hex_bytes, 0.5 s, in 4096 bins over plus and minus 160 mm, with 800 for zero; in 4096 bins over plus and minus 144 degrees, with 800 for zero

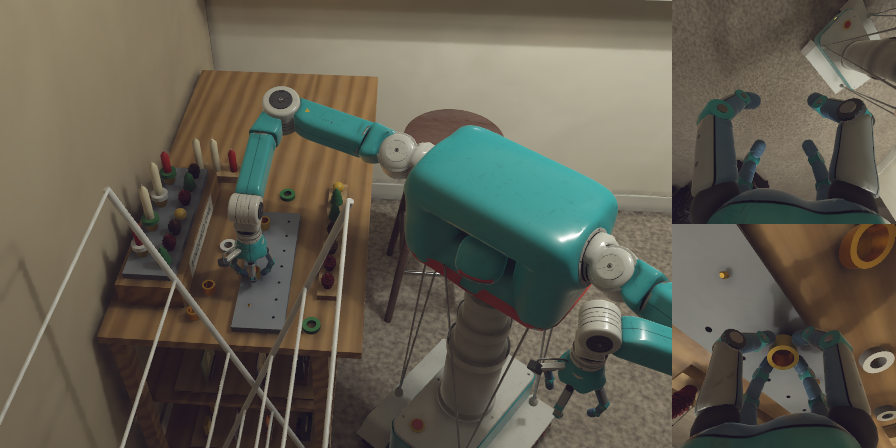R -209 1296 1164, 0 100 0, -9 0 100, 30, tips 0 -22 122, 21 0 121, 0 22 122, -23 0 122. L 433 1137 706, 1 100 0, -74 1 67, 70, tips 0 42 123, 41 0 123, 0 -41 123, -42 0 123. Base. Camera 2100, 0 70 72, 100 0 0

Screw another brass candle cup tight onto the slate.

7F28007F97FE8034EEA0B80079E80E85D80081C80085580C7A380080E800800800800800800715800800800800800800800800800800800800800800800
